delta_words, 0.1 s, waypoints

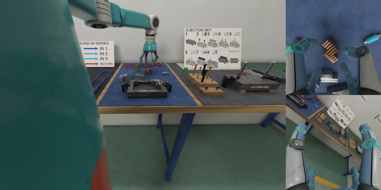R 413 -100 -197, 3 33 94, 100 5 -5, 126, tips 0 -73 123, 72 0 123, 0 72 123, -72 0 123. L 43 165 644, 0 100 0, 93 0 38, 66, tips 0 29 123, 49 0 123, 0 -50 123, -30 0 123. Base. Head 58 32. Camera 229, 0 53 85, 100 0 0

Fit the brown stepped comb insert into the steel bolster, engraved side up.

R right 1 away 1 L right 1 down 16 away 1 cw 1 close 8t500495500i495500500m500504500r505500500 B500500500 E499500
